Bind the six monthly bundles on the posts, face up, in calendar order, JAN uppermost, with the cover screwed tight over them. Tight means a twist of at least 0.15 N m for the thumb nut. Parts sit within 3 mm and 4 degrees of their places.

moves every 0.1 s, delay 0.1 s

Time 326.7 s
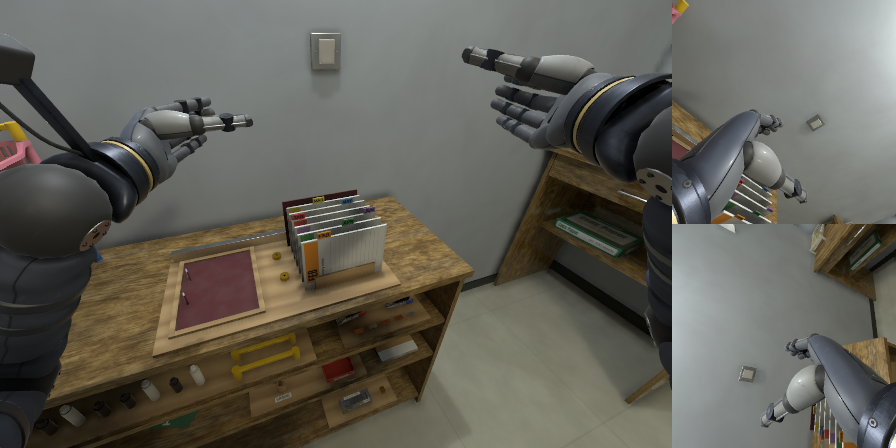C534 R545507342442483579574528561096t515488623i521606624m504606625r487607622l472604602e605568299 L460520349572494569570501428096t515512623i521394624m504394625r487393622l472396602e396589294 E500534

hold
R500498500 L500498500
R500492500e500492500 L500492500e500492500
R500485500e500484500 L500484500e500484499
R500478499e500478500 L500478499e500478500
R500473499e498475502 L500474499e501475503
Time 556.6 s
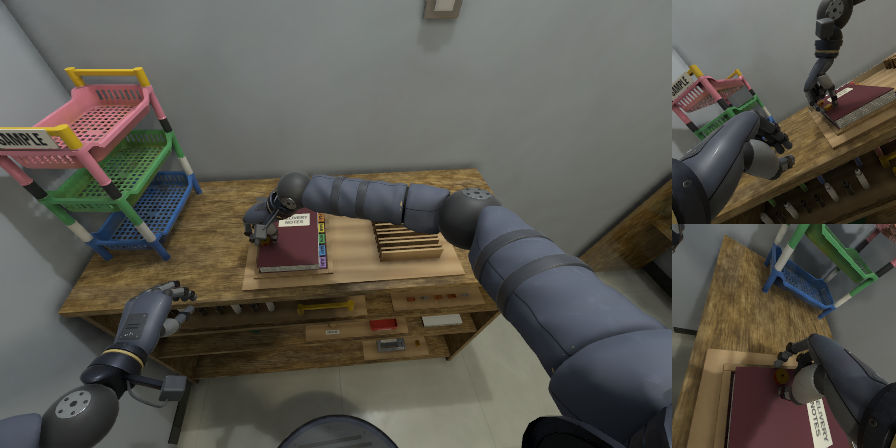C549 R454637359500600500409500542006t499532624i530562625m507545569r490542562l478541556e550577323 L426627311507582557507556418008t515465624i521442626m504442625r488441622l472439609e363572219 E492548

Rt512514498i493486496
Rt513510499i494490497
hold
Rt513509498i495490496
Rt513511497i494489495
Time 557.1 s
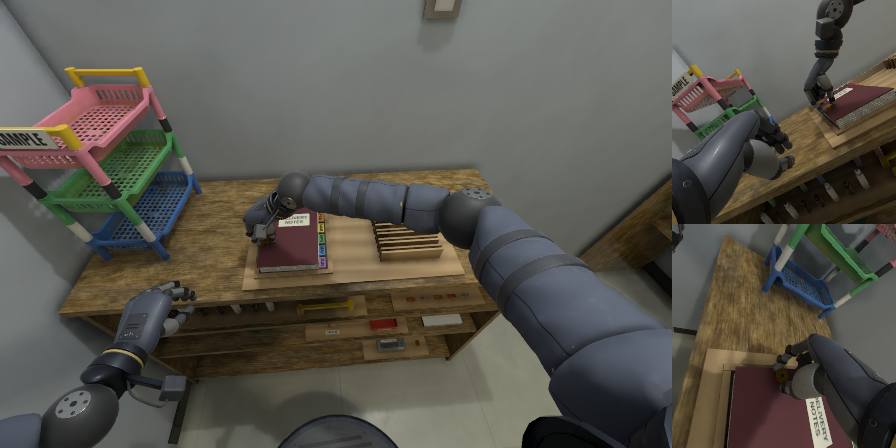C549 R454637359500600500409499542002t503535625i527559626m507545569r490542562l478541556e550577323 L426627311507582557507556418008t515465624i521442626m504442625r488441622l472439609e363572219 E492548

Rt513512496
Rt513513495i494488495
Rt513515495i495487495
Ri495486495
Rt510517494
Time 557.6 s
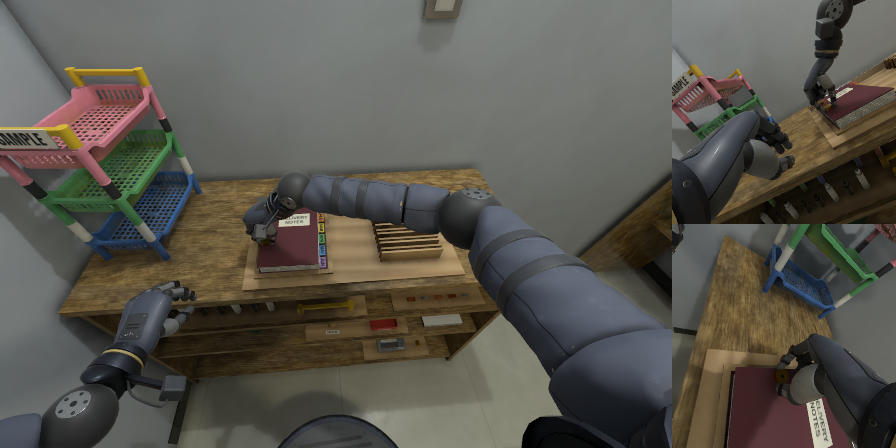C549 R453637359499600500409499542009t512531625i519563626m507545569r490542562l478541556e550577323 L426627311507582557507556418008t515465624i521442626m504442625r488441622l472439609e363572219 E492548

Rt503500499i498501500
Rt500496499i499504500
Rt499495500i499505500
Rt496497500i502503500
Rt490500500i509500500
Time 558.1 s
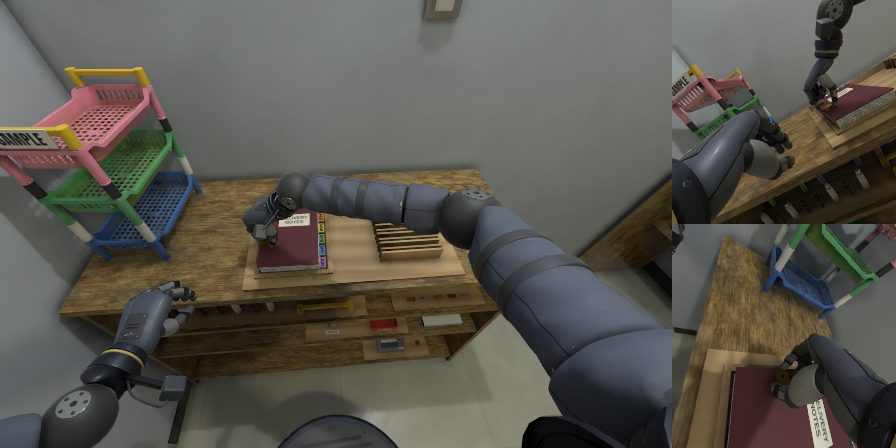C549 R454637359500600500409500542015t516527624i515568626m507545569r490542562l478541556e550577323 L426627311507582557507556418008t515465624i521442626m504442625r488441622l472439609e363572219 E492548

Rt485504500i514496500
Rt485507500i513493500
Rt493509500i507492499
Rt503512499i499489498
Rt510515498i493486496
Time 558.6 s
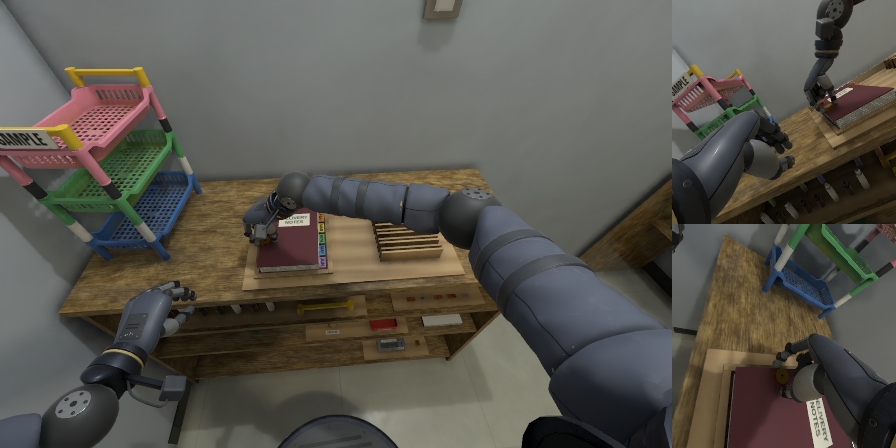C549 R454637359500600500409500542005t499534625i530561625m507545569r490542562l478541556e550577323 L426627311507582557507556418008t515465624i521442626m504442625r488441622l472439609e363572219 E492548

Rt512514497i493486495
Rt513509499i494490497
Rt513509498i495490496
Rt513510498i494490496
Rt513511496i494489495
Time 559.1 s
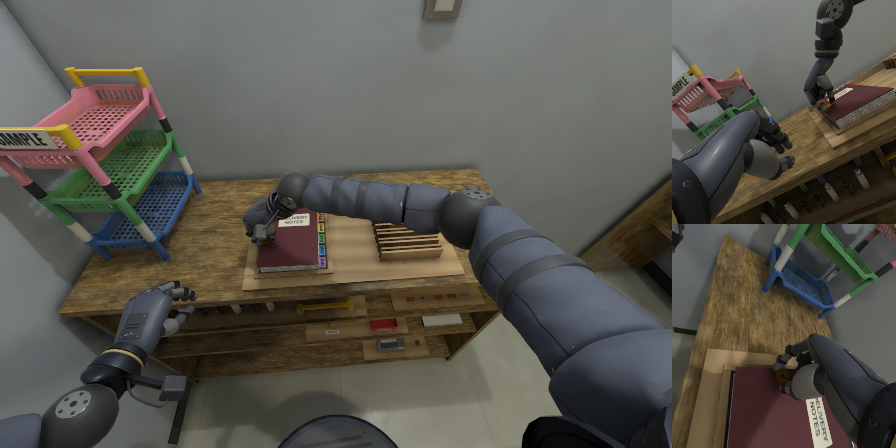C549 R454637359499600500409499542003t504534625i526560626m507545569r490542562l478541556e550577323 L426627311507582557507556418008t515465624i521442626m504442625r488441622l472439609e363572219 E492548

Rt514513496i494488495
Rt513514495i494487495
Rt512515495
Rt510517494
Rt507517494i500485495
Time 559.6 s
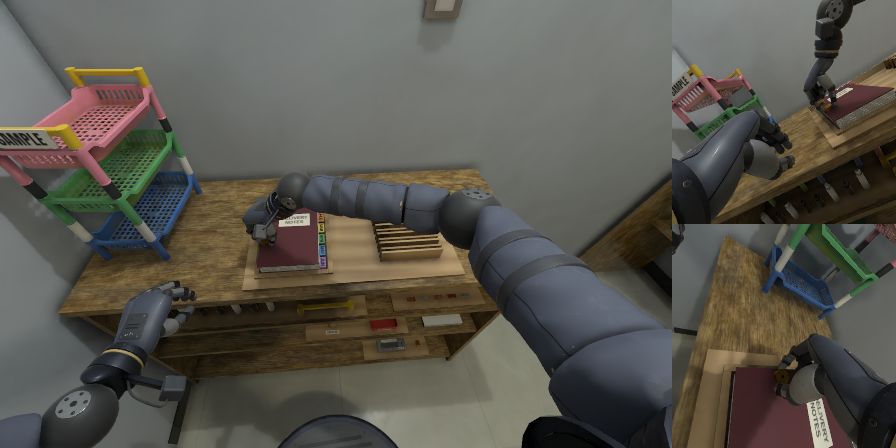C549 R453637359499600500409499542009t514530625i517564626m507545569r490542562l478541556e550577323 L426627311507582557507556418008t515465624i521442626m504442625r488441622l472439609e363572219 E492548

Rt501498500i498503500
Rt500495500i498505500
Rt497495500i500505500
Rt492498499i506502499
Rt486502500i512498500
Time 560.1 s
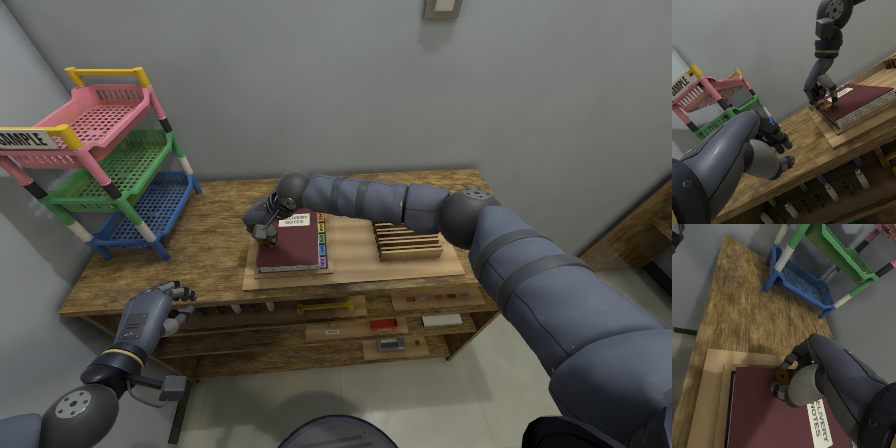C549 R454637359500600500409500542016t516526625i515569626m507545569r490542562l478541556e550577323 L426627311507582557507556418008t515465624i521442626m504442625r488441622l472439609e363572219 E492548

Rt484507500i514494500
R500500500t490508500i510492500
Rt499511499i502490498
Rt508513499i495487497
Rt512515498i493485496
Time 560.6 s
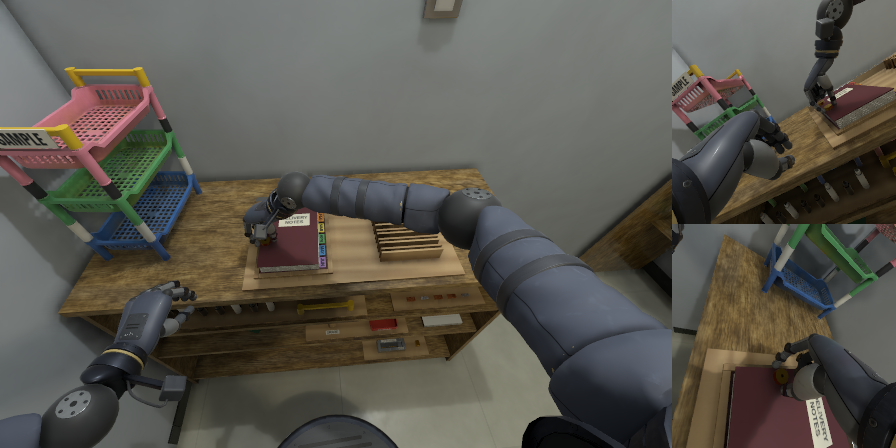C549 R454637359500600500409500542002t500535624i529559625m507545569r490542562l478541556e550577323 L426627311507582557507556418008t515465624i521442626m504442625r488441622l472439609e363572219 E492548

Rt513509499i494490497
hold
Rt513510498i494490496
Rt513511497i494489495
Rt513512496i493489495
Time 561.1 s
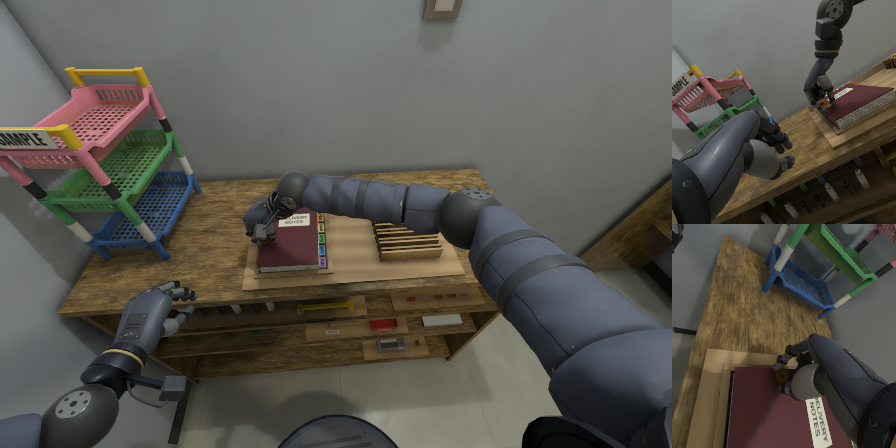C549 R454637359499600500409499542004t504534625i526560626m507545569r490542562l478541556e550577323 L426627311507582557507556418008t515465624i521442626m504442625r488441622l472439609e363572219 E492548

Rt514513495
Rt513515495i495487495
Rt512516494i497486495
hold
Rt502499499i498501500
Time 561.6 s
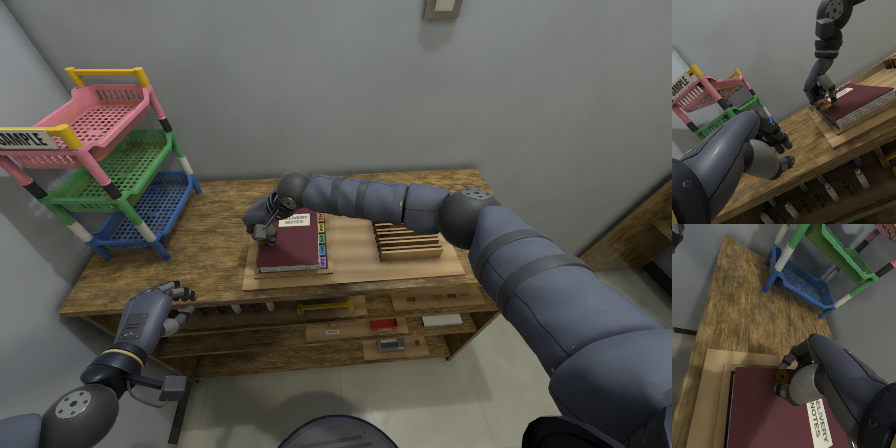C549 R453637359499600500409499542009t517531625i516564626m507545569r490542562l478541556e550577323 L426627311507582557507556418008t515465624i521442626m504442625r488441622l472439609e363572219 E492548

Rt499496500i499504500
Rt498495500i499505500
Rt494497500i503503500
Rt489500500i510500500
Rt485505500i514495500
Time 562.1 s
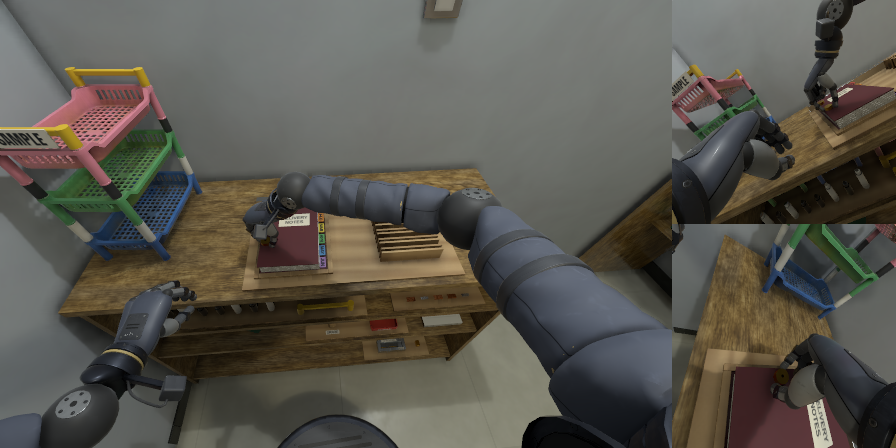C549 R454637359500600500409500542016t511526624i519569626m507545569r490542562l478541556e550577323 L426627311507582557507556418008t515465624i521442626m504442625r488441622l472439609e363572219 E492548

Rt487508500i513493500
Rt494510500i505491499
Rt504512499i497488497
Rt511515498i492485496
Rt514510499i494489497
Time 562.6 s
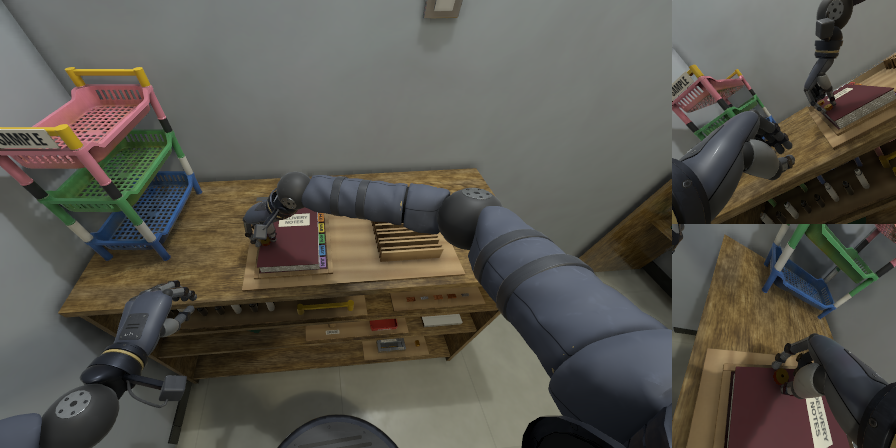C549 R454637359500600500409500542000t501536625i529558625m507545569r490542562l478541556e550577323 L426627311507582557507556418008t515465624i521442626m504442625r488441622l472439609e363572219 E492548

Ri495490497
Rt513509498i495490496
Rt513511497i494489495
Rt513512496i494489495
Rt513513495i494488494
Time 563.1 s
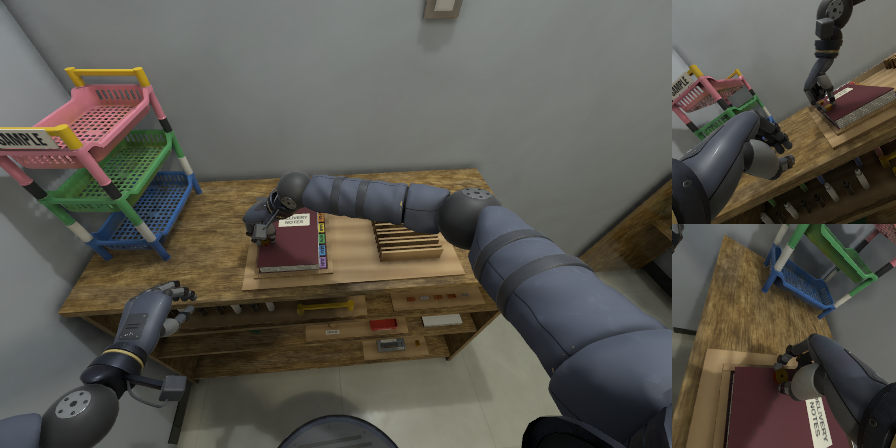C549 R454637359499600500409499542006t506533625i524561626m507545569r490542562l478541556e550577323 L426627311507582557507556418008t515465624i521442626m504442625r488441622l472439609e363572219 E492548

Rt513514495i494487495
hold
Rt510517494
Rt504500499i498501500
Rt501497499i498503500
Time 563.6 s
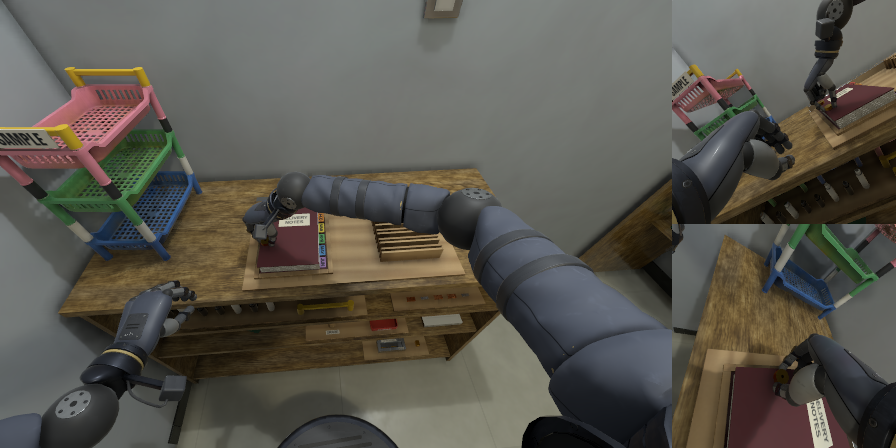C549 R453637359500600500409499542009t516531625i516564626m507545569r490542562l478541556e550577323 L426627311507582557507556418008t515465624i521442626m504442625r488441622l472439609e363572219 E492548

Rt500495500i499505500
Rt498497500i501503500
Rt491499500i507501500
Rt486504500i513496500
Rt485507500i514493500
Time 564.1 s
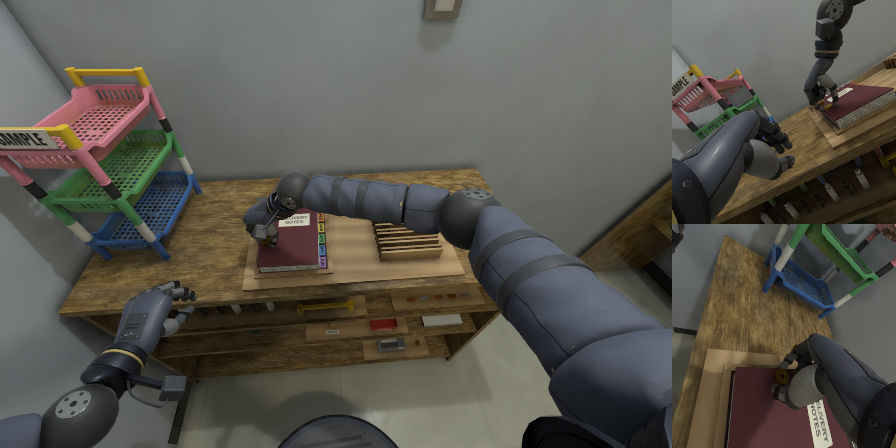C549 R454637359500600500409500542015t511526624i519568626m507545569r490542562l478541556e550577323 L426627311507582557507556418008t515465624i521442626m504442625r488441622l472439609e363572219 E492548

Rt491509500i508492499
Rt501511499i500490498
Rt509514498i494487496
Rt512514498i493486496
Rt513509499i495490497
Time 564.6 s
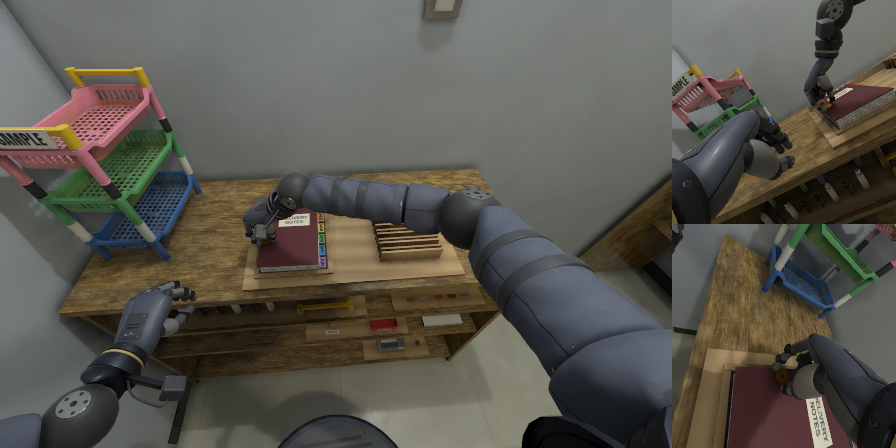C549 R454637359500600500409500542000t501537624i528558625m507545569r490542562l478541556e550577323 L426627311507582557507556418008t515465624i521442626m504442625r488441622l472439609e363572219 E492548

Ri495490497
Rt513510498i494490496
Rt513511497i493489495
Rt514512496
Rt513514495i495488495
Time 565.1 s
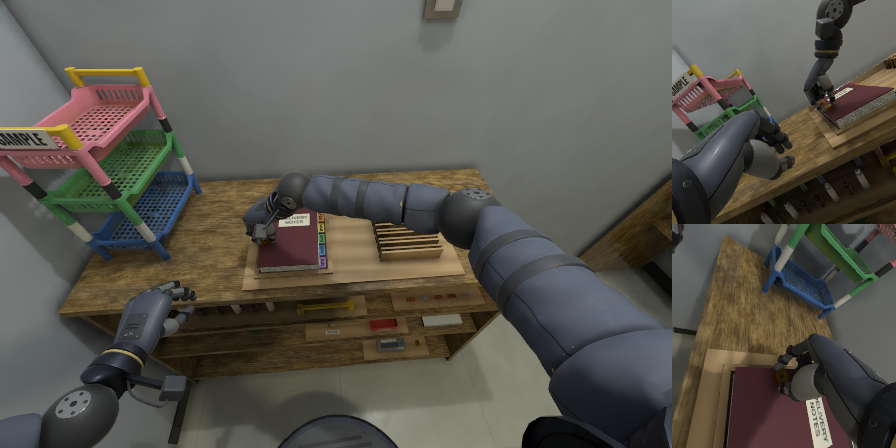C549 R454637359499600500409499542007t507532625i522562626m507545569r490542562l478541556e550577323 L426627311507582557507556418008t515465624i521442626m504442625r488441622l472439609e363572219 E492548

Rt512515494i496486494
Rt511516494i497485495
Ri499485495
Rt503499500i499502500
Rt501496500i499505500
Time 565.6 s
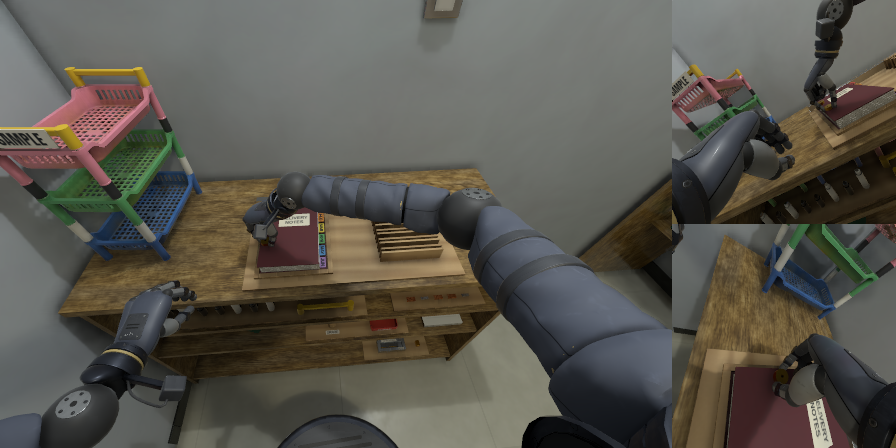C549 R454637359500600500409499542009t516531624i515565626m507545569r490542562l478541556e550577323 L426627311507582557507556418008t515465624i521442626m504442625r488441622l472439609e363572219 E492548

Rt499495500
Rt494497500i504502500
Rt488501500i511498500
Rt485506500i515494500
Rt488509500i511492500
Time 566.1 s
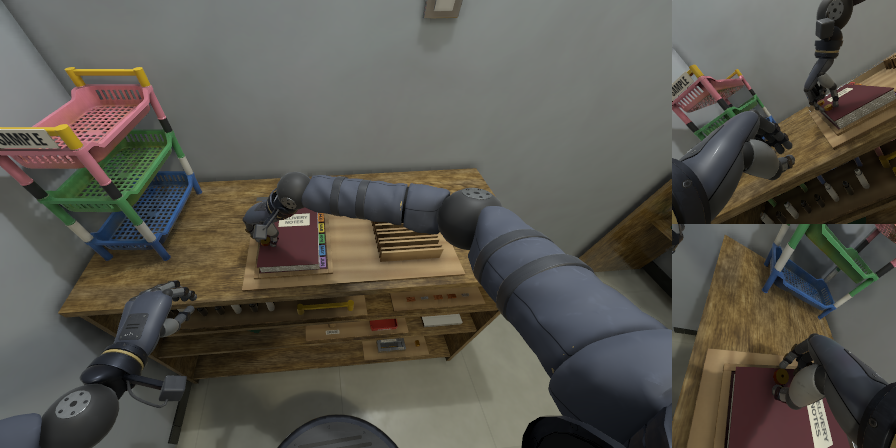C549 R454637359500600500409500542015t508527625i522568626m507545569r490542562l478541556e550577323 L426627311507582557507556418008t515465624i521442626m504442625r488441622l472439609e363572219 E492548

Rt497510500i504491499
Rt506513499i496488497
Rt512515497i493485495
Rt513510499i494490497
Rt513509498
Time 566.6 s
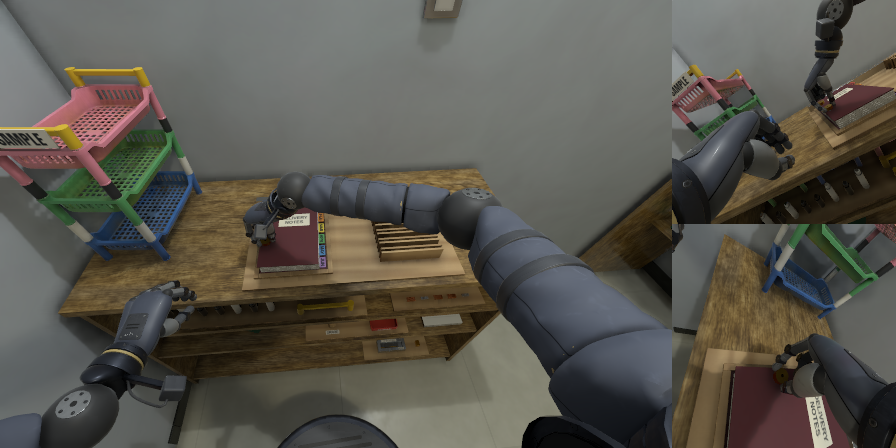C549 R454637359500600500409500542000t502537624i528558625m507545569r490542562l478541556e550577323 L426627311507582557507556418008t515465624i521442626m504442625r488441622l472439609e363572219 E492548

Rt513509498i494490496
Rt513511497i494489495
Rt513512496i494489495
Rt513514495i494488495
Rt512515495i495487495
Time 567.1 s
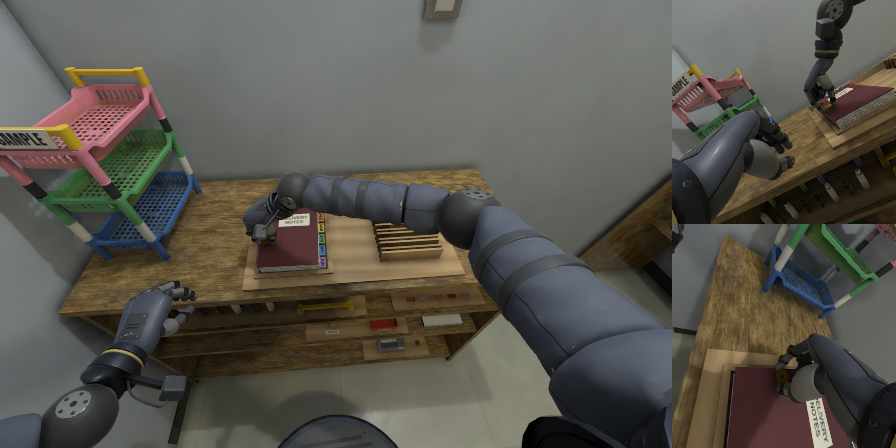C549 R454637359499600500409499542007t508532625i522562626m507545569r490542562l478541556e550577323 L426627311507582557507556418008t515465624i521442626m504442625r488441622l472439609e363572219 E492548

Rt511516494i496486495
hold
Rt503500499i498501500
Rt501497500i499504500
Rt501496500i500505500
